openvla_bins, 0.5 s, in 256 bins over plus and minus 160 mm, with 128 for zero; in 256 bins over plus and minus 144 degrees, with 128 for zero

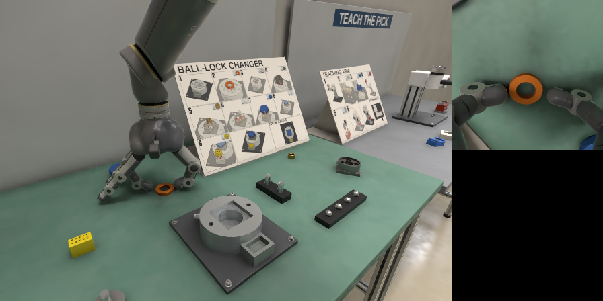R -147 88 585, 0 91 42, -99 6 -13, 46, tips 0 -36 158, 30 124 158, 0 34 160, -30 124 158. Base. Camera 337, 1 -91 -43

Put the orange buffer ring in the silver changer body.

128 128 128 128 128 128 54 128 135 128 128 128 128 128 123 128 128 128 128 128 128 128
